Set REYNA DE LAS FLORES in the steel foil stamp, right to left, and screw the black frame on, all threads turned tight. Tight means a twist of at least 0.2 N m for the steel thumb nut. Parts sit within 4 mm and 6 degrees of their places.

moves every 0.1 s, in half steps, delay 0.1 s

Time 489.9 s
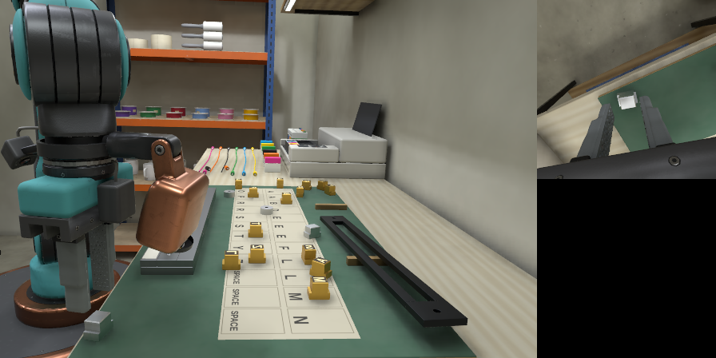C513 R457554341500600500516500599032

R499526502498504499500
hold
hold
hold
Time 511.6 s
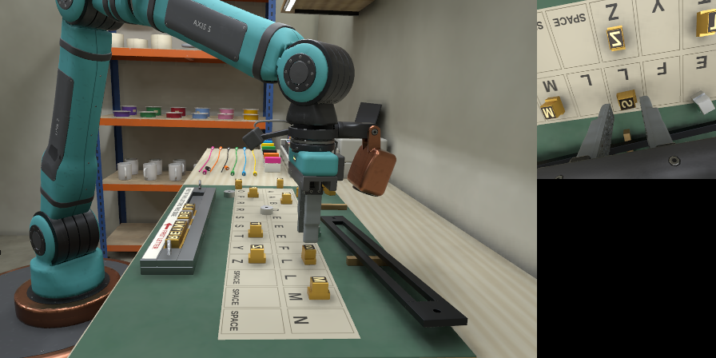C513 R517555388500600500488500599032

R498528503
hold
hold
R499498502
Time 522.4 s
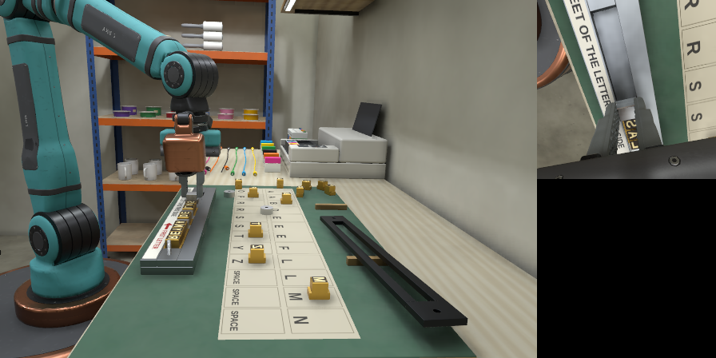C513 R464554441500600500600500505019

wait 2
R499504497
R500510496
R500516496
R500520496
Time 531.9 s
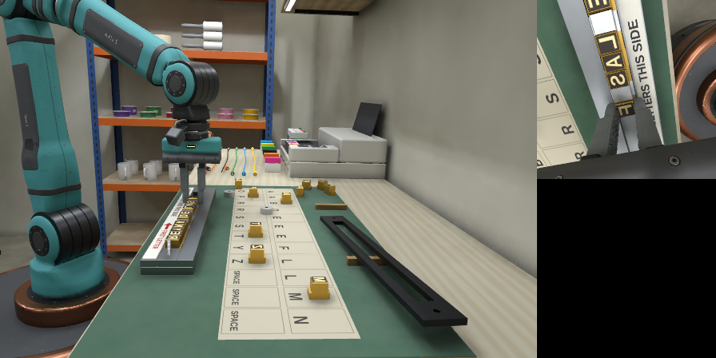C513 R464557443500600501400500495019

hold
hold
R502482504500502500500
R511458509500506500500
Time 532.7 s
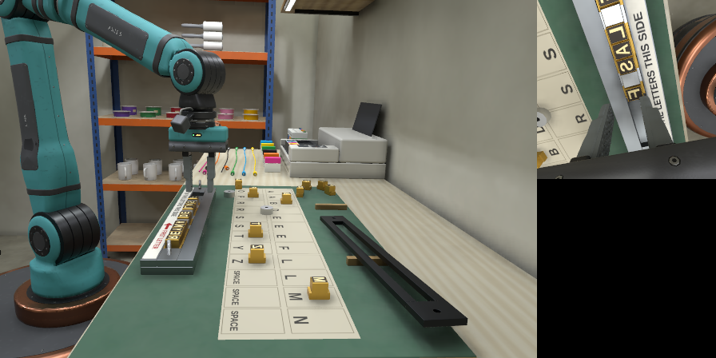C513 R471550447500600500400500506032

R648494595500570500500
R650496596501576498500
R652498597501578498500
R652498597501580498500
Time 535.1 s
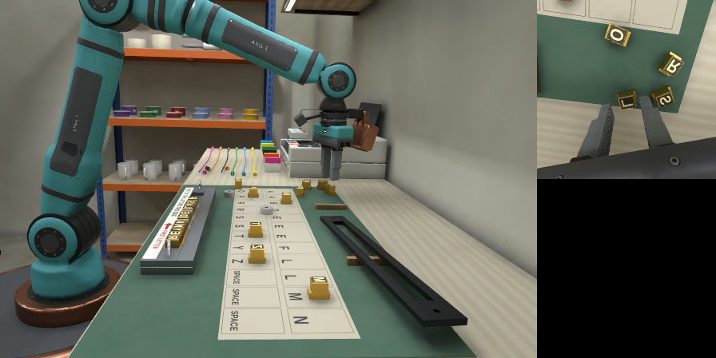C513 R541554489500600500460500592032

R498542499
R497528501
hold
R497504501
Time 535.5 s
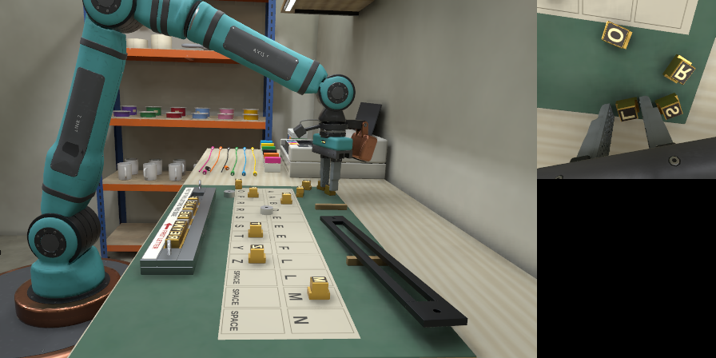C513 R541560489500600500460500592032

hold
hold
hold
R498498499500500500468
hold
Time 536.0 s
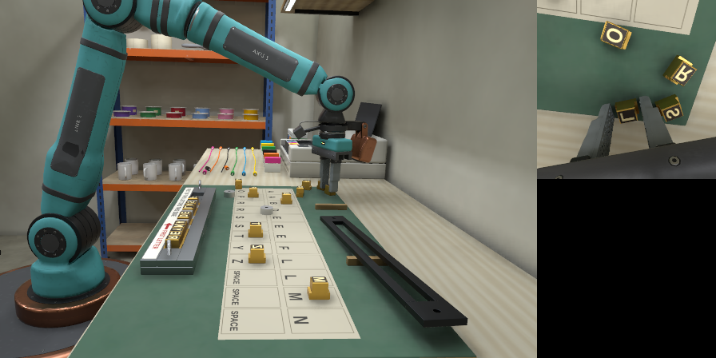C513 R540560489500600500460500592022

hold
hold
R498492499
R498468499
R493442496500506500500
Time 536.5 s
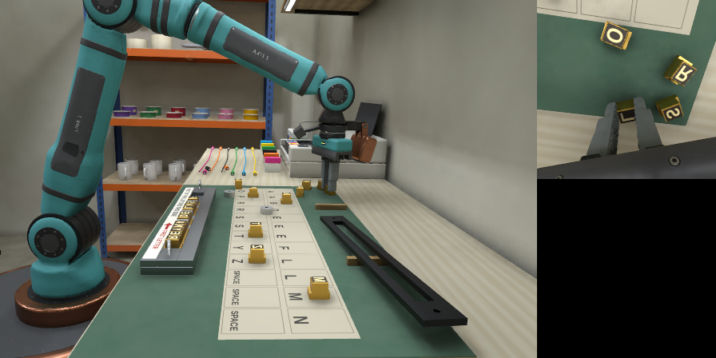C513 R540560489500600500460500592019

R464422482500526500500
R431420464500548500500
R393438445498572499500
R370464433498586499500
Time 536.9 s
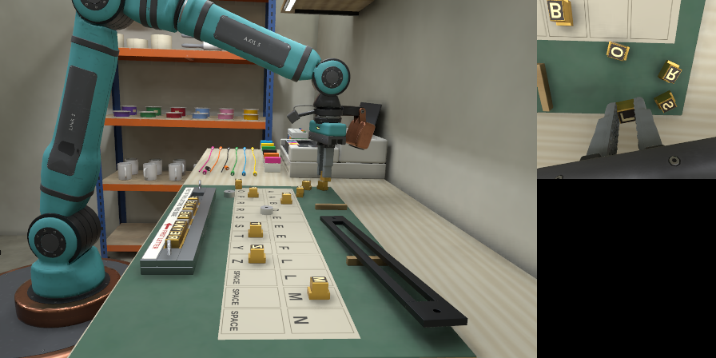C513 R535550486500600500474500597019

R357486427500598500500
R353494425500606500500
R350498423500612500500
R350498423499616502500
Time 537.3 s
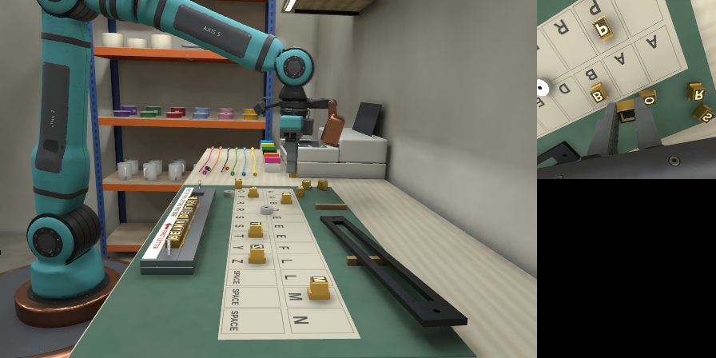C513 R513547475500600500526499596019

R350498423499616502500
R350498423499616502500
R350498423499612502500
R352500424499606502500
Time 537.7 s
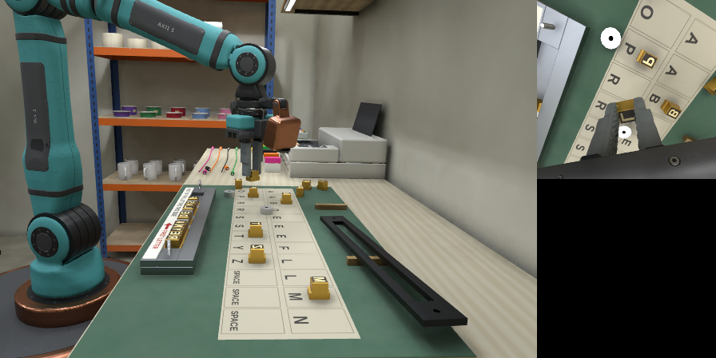C513 R490547463500600501578499562019

R358508426499594502500
R371518431499580502500
R405532448497556501500
R446542466497536501500
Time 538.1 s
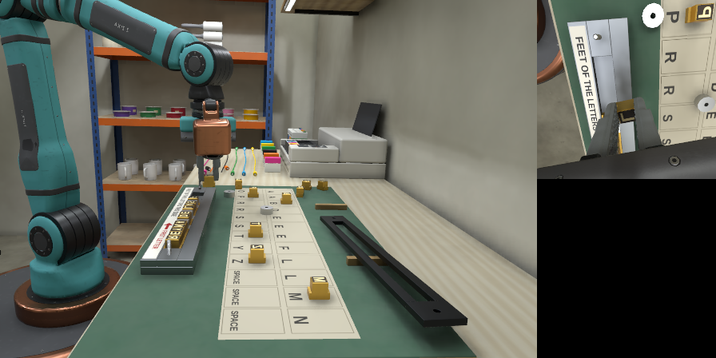C513 R468548452501600501599499516019

R477536484
hold
R497506498
hold
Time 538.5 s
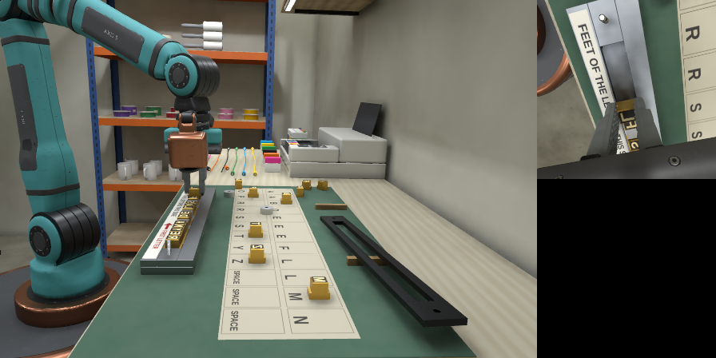C513 R464554449500600500600500505019

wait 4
R499498502
hold
hold
R500504500
R499510497
R500516496
R500520496
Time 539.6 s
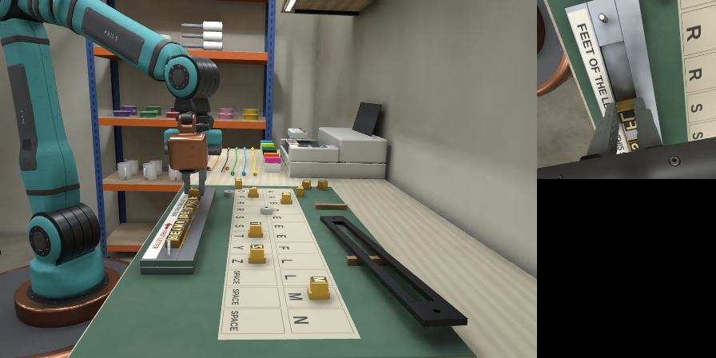C513 R464555449500600500600500505019

R499516494
R499508494
hold
hold
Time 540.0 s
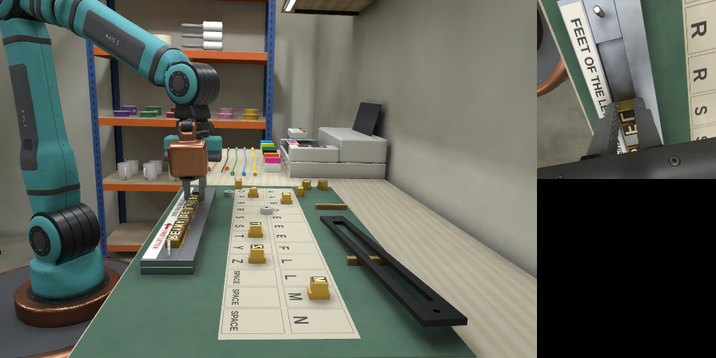C513 R464557448500600500600500505019

hold
R498500499500500500513
hold
hold
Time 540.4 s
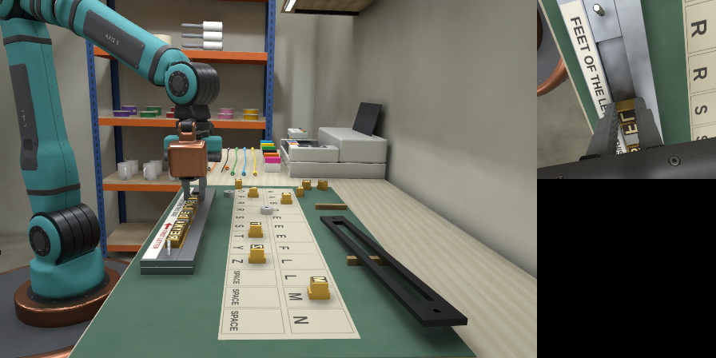C513 R464558448500600500600500505032

hold
R499494502
R504472505500496500500
R517450511500488500500
R553446533500468500500
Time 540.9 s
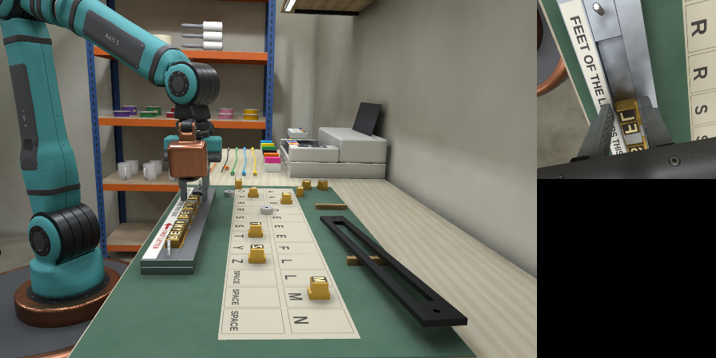C513 R464556448500600500600500506032

R590458556500446500500
R621478575500424500500
R636490584500410500500
R641496588500402500500
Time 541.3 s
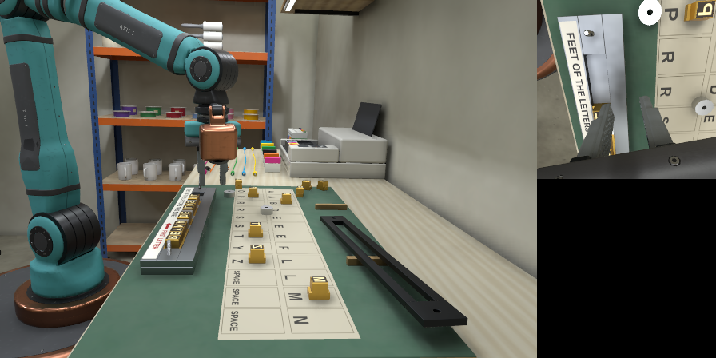C513 R478550456500600500594501534032

R642498590501396498500
R642498590501396498500
R640500589503398499500
R636502584501410498500
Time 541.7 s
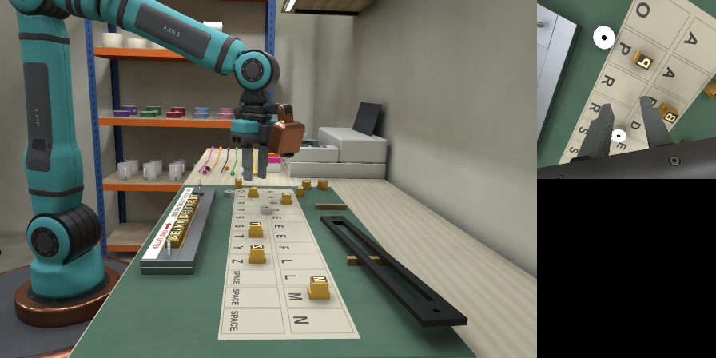C513 R500549469500600499562501578032

R627506579501422498500
R600512562501444498500
R571518544501464498500
R541516525
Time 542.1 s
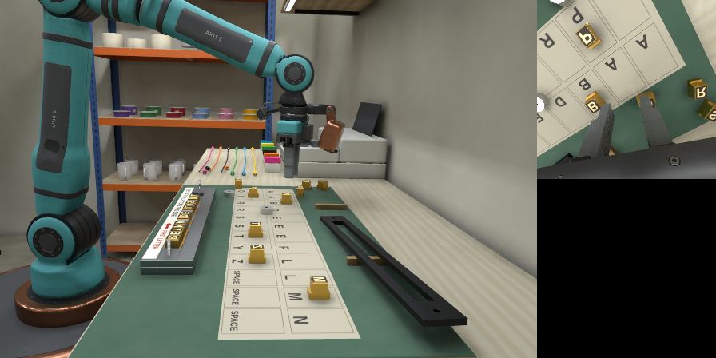C513 R518550480500600499528501596032

hold
hold
hold
hold
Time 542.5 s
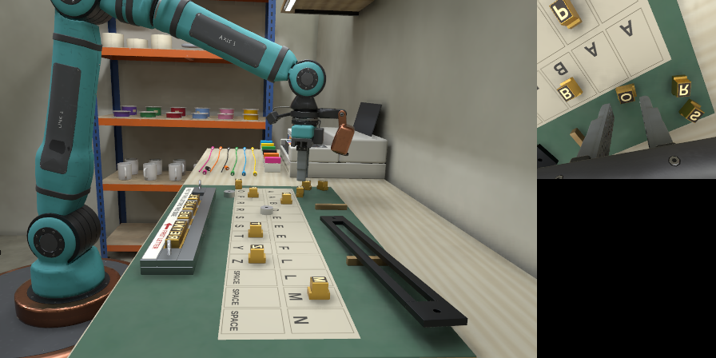C513 R523553483500600500521500598032

R498516499
R498532499
R498544499
R500542500
R497528501
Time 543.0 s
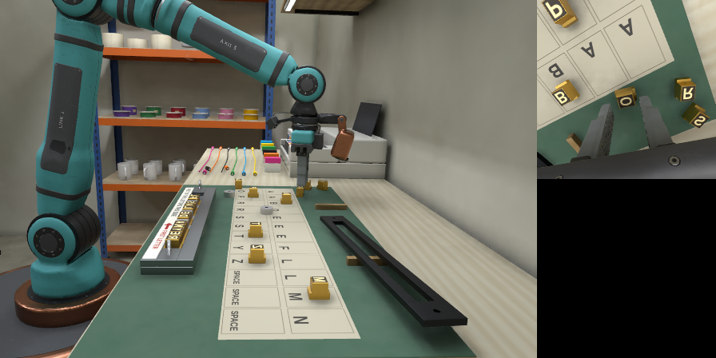C513 R523557483500600500521500598032

R497514501500498500500
hold
hold
hold
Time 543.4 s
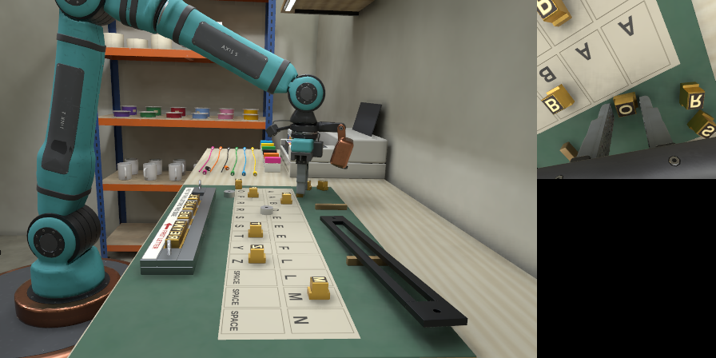C513 R523560483500600500520500598032

R500498500500500500468
hold
hold
hold
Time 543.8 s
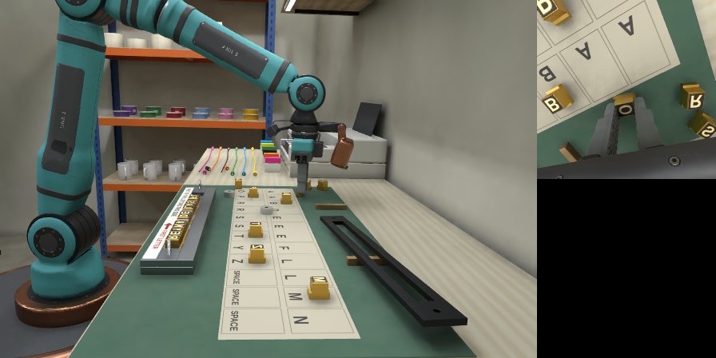C513 R523560483500600500520500598019

R498492499
R498464499500498500500
R490434496500488500500
R454418479500460500500
R410424458500428500500
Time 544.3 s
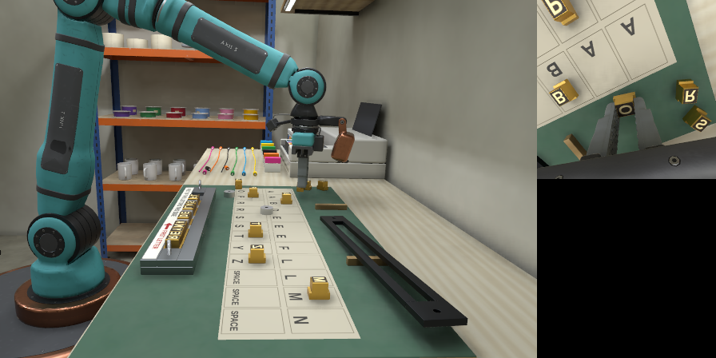C513 R523555482500600500517500598019

R377446440500400500500
R361470432500384500500
R359488431500376500500
R361496432499372502500
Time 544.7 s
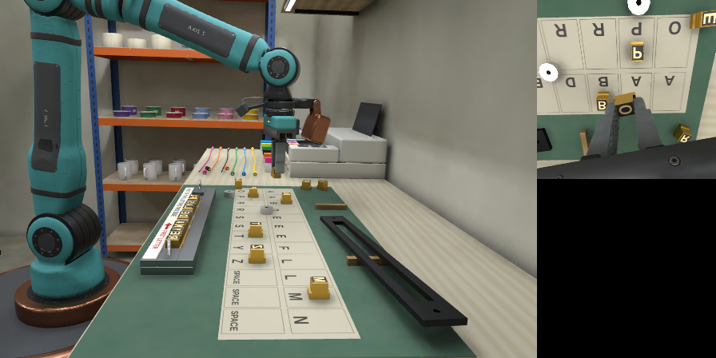C513 R502547473501600500458500591019

R361498432499372502500
R362498433499374502500
R362502431499378502500
R360508430499384502500
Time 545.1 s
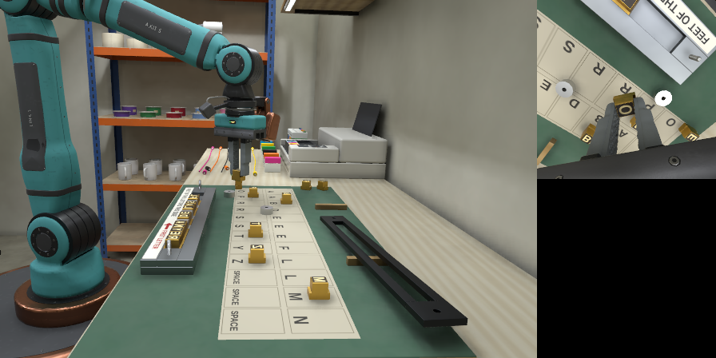C513 R481547462501600500410501544019

R373520435499398502500
R409536450499426502500
R446542469499454502500
R477534484
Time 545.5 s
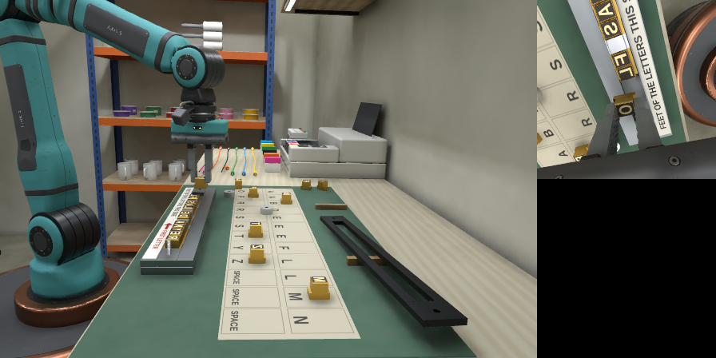C513 R465550454501600500400501501019

hold
hold
hold
hold
R498504499
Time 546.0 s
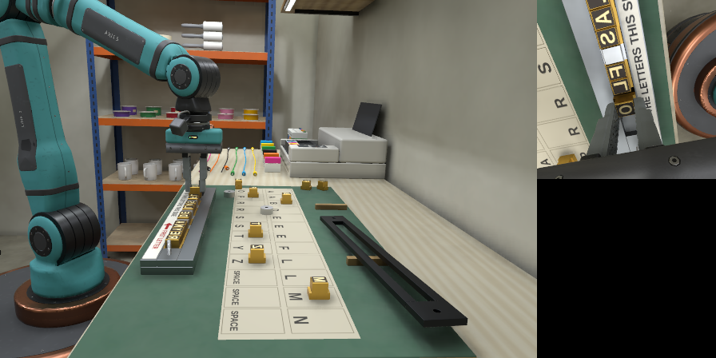C513 R463554453500600500400500495019

R499510497
R500516496
R500518496
R499514494
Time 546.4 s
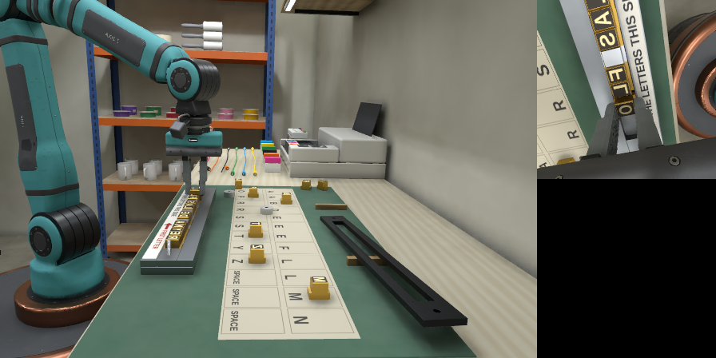C513 R464556452500600500400500495019

R499508494
hold
R499500497
hold
hold
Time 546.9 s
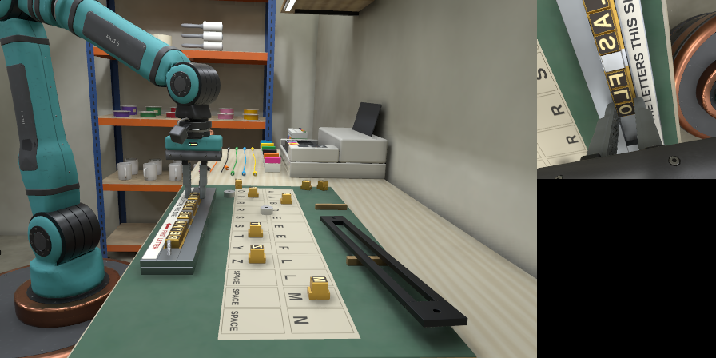C513 R464557452500600500400500495019

R498498499
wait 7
R498498499500500500513
hold
hold
hold
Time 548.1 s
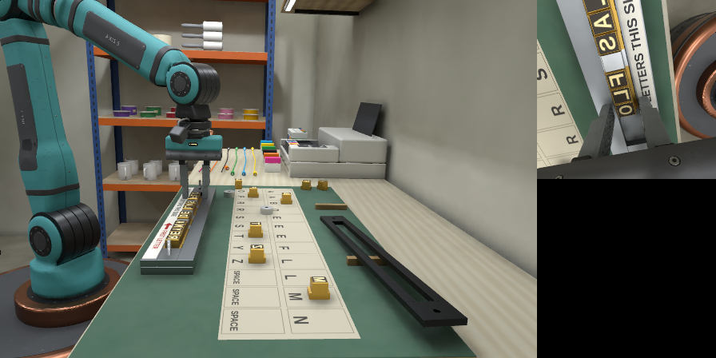C513 R464557452500600500400500495032

R499492502
R504472505
R518452513498504499500
R550448541498508499500
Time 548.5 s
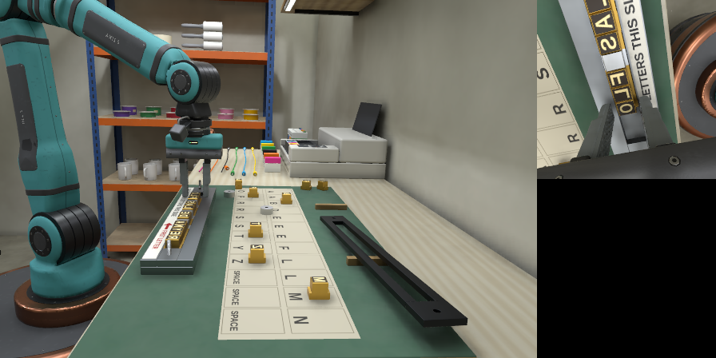C513 R464555452500600500400500495032

R585460567498514499500
R611478590500518500500
R624490600500522500500
R629496604500526500500
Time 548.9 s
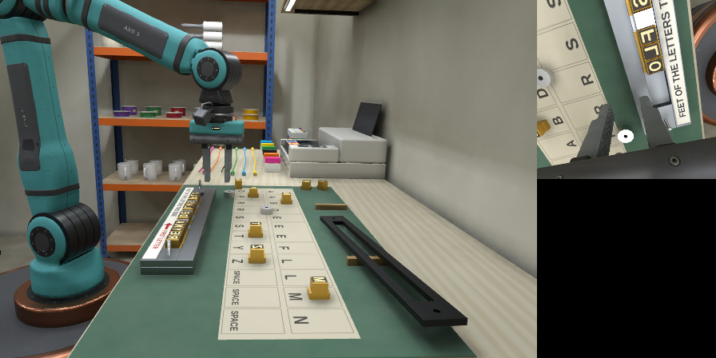C513 R479550463500600499400500504032

R629498606501526498500
R631500607501528498500
R631500607503526499500
R630498605503526499500
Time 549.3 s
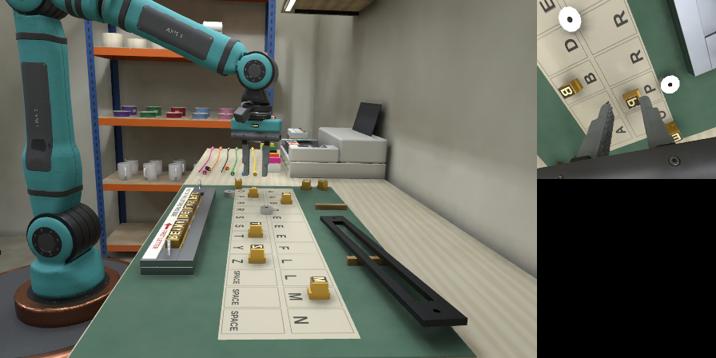C513 R500549480500600499402500519032

R629500604501524498500
R624502600501522498500
R613506591501518498500
R589514572501514498500
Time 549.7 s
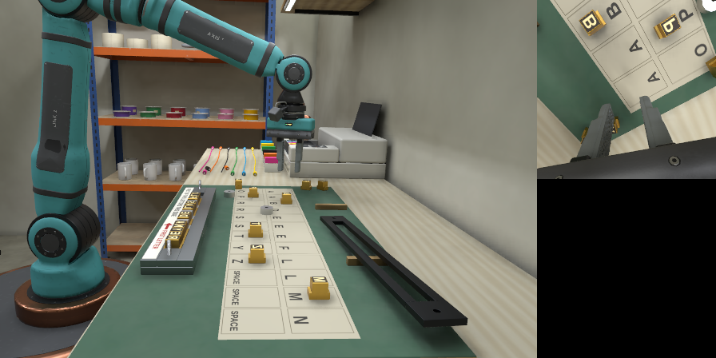C513 R520550495499600499405500530032

R561518550
R534516528
hold
hold
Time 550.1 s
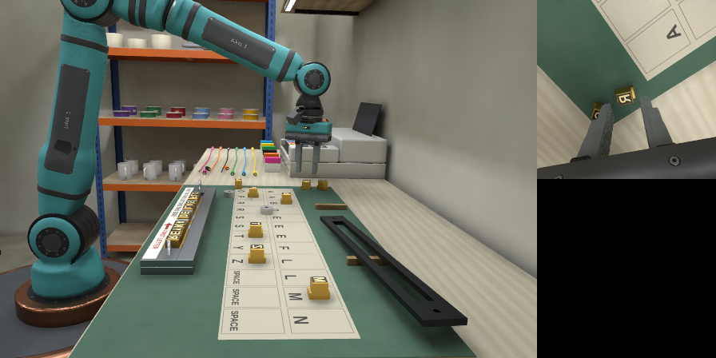C513 R528552501500600499406500534032

hold
hold
R497516498500500500496
R497532498
R496542500
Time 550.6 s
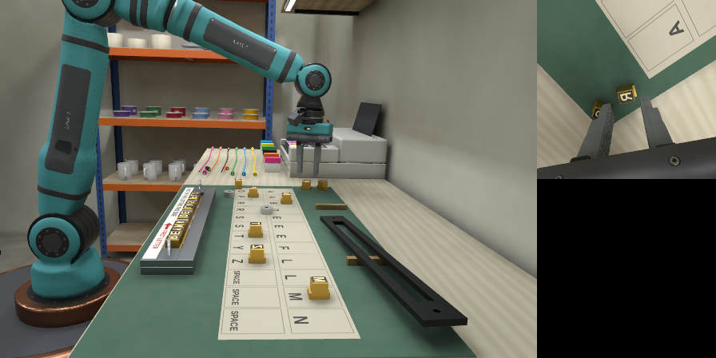C513 R528554501500600500406500534028

R497540501
R497526501
hold
R498504499
